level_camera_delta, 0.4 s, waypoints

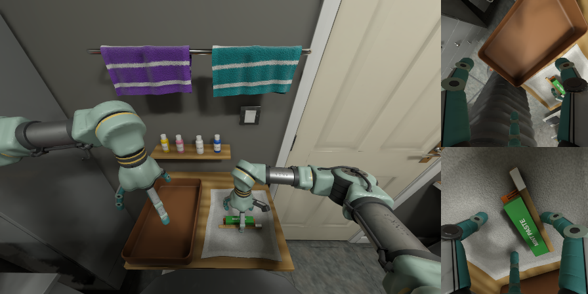R 79 578 336, 0 100 0, -87 0 -49, 101, tips 0 -59 147, 51 29 147, -51 29 147. L -198 369 259, 1 100 0, 28 0 96, 142, tips 0 82 147, 71 -41 147, -71 -41 147. Base. Head 0 35. Camera 599, 0 58 82, 100 0 0

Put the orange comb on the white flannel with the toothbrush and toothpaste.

R500501509500500500501t500500500i500500500m500500500 L500500500 E499500
